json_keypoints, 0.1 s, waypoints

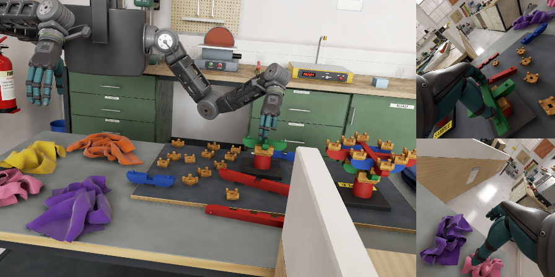R 637 6 305, 0 0 -100, 100 0 0, 96, tips 15 -12 123, 21 106 124, 4 106 125, -13 107 122. L 386 628 150, 5 -1 -100, -97 25 -5, 67, tips 16 -6 124, 24 -87 126, 7 -88 125, -10 -40 66. Base. Camera 1573 373 549, -94 5 -34, 2 100 7
{"right": {"points": [636.5, 5.5, 424.9, 578.6, 5.6, 304.9, 694.6, 5.6, 304.9], "thumb": [14.9, -12.0, 123.1], "index": [21.1, 105.7, 124.2], "middle": [3.9, 106.3, 125.3], "ring": [-12.6, 106.7, 121.6]}, "left": {"points": [379.4, 628.7, 269.9, 343.9, 638.8, 147.8, 427.5, 616.9, 152.3], "thumb": [15.5, -6.1, 124.1], "index": [23.6, -87.3, 125.7], "middle": [7.0, -87.9, 125.1], "ring": [-10.0, -40.3, 65.7]}, "base": [0.0, 0.0, 0.000]}

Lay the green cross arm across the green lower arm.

{"right": {"points": [636.1, 4.8, 424.4, 578.1, 4.9, 304.4, 694.1, 4.9, 304.4]}, "left": {"points": [382.7, 627.1, 255.0, 342.7, 636.8, 134.4, 426.1, 615.7, 135.6], "thumb": [14.9, -5.4, 124.1], "index": [23.5, -88.1, 125.6], "middle": [6.6, -87.8, 125.5], "ring": [-10.0, -40.6, 65.1]}, "base": [-0.2, 0.1, 0.000]}
